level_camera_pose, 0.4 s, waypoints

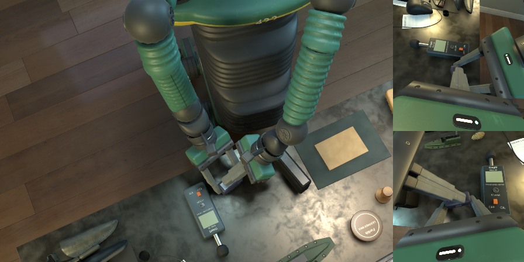R 7 1421 402, 37 81 -46, -77 0 -63, 66. L 8 1391 393, -55 81 -21, -33 2 94, 0. Camera 2181, -5 93 35, 100 5 0
R502855351537581454423500437066 L502848348445581479467502594000

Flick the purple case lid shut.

R502856350537581454423500437064 L502848348445581479467502594005
